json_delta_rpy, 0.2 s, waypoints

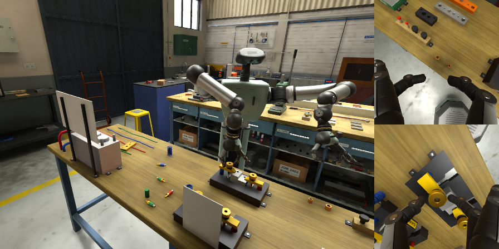R 553 -105 123, 1 0 -100, -43 90 0, 45, tips 0 -32 145, 23 103 129, 0 31 147, -23 99 132. L 587 335 189, 57 2 -82, 4 -100 0, 39, tips 0 30 129, 23 -101 131, 0 -28 131, -23 -103 129. Base. Camera 1435 -231 655, -93 -11 -35, -12 99 2

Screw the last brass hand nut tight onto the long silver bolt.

{"right": {"position": {"x": -0.5, "y": -0.1, "z": -0.3}, "rotation": {"roll": -0.7, "pitch": -0.1, "yaw": 27.1}, "thumb": {"thumb_x": 0.0, "thumb_y": -0.2, "thumb_z": -0.1}, "index": {"index_x": 0.0, "index_y": -0.6, "index_z": 0.1}, "middle": {"middle_x": 0.0, "middle_y": 0.4, "middle_z": -0.1}, "ring": {"ring_x": 0.0, "ring_y": 4.1, "ring_z": -4.0}}, "left": {"position": {"x": 0.0, "y": -0.4, "z": 0.1}, "grip": 0.32, "thumb": {"thumb_x": 0.0, "thumb_y": 0.8, "thumb_z": 0.1}, "index": {"index_x": 0.0, "index_y": -2.7, "index_z": -2.6}, "middle": {"middle_x": 0.0, "middle_y": 0.3, "middle_z": -0.2}, "ring": {"ring_x": 0.0, "ring_y": -0.1, "ring_z": -0.1}}, "base": {"forward": -0.1, "left": 0.0, "turn_left": 0.0}}
